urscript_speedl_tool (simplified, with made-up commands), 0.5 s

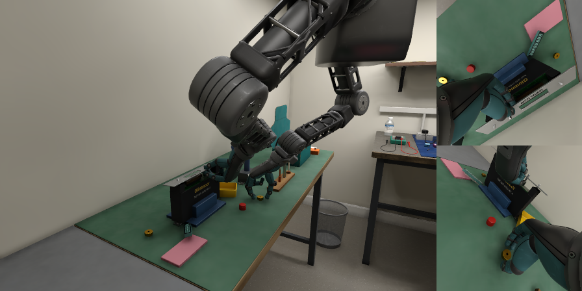R 149 413 885, 1 100 0, -99 1 15, 33, tips 15 23 124, 24 71 125, 7 71 126, -10 40 66. L -38 290 823, -83 15 53, -13 -99 8, 0, tips 15 -41 124, 24 -53 126, 6 -53 125, -10 -40 62. Base. Camera 432, 0 24 97, 100 1 0

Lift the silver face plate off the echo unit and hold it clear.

right: speedl(in_tool([0.000, 0.000, 0.000, 0.00, 0.00, 0.00]), a=5)
right: rq_move(166)
right: set_thumb([0.000, 0.000, 0.000])
right: set_index([0.000, 0.000, 0.000])
right: set_middle([0.000, 0.000, 0.000])
right: set_ring([0.000, 0.000, 0.000])
left: speedl(in_tool([0.000, 0.013, -0.002, -0.01, 0.01, 0.14]), a=5)
left: rq_move(254)
left: set_thumb([0.000, 0.000, 0.000])
left: set_index([0.000, 0.000, 0.000])
left: set_middle([0.000, 0.000, 0.000])
left: set_ring([0.000, -0.002, -0.008])
set_base([0.000, 0.000, 0.000])
